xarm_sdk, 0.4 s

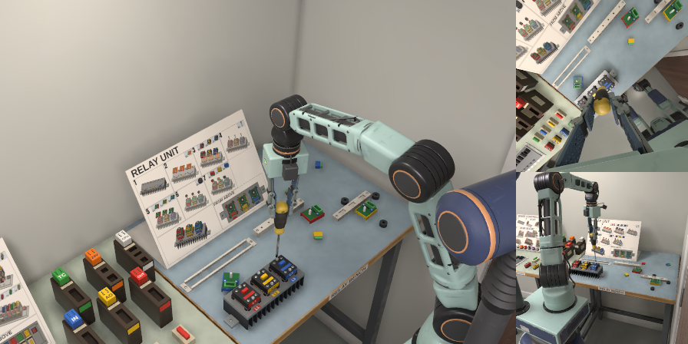R 503 95 276, -2 2 -100, -41 -91 -1, 31. Base. Camera -337 883 1382, 58 -49 -65, -62 -78 4
arm.set_servo_cartesian([502.6, 94.7, 275.6, -179.2, 1.7, -23.9])
arm.set_gripper_position(189)
base.move(0.0, 0.0, 0.0)

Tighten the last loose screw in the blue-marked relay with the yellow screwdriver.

arm.set_servo_cartesian([501.6, 91.1, 276.0, -179.2, 2.1, 25.2])
arm.set_gripper_position(136)
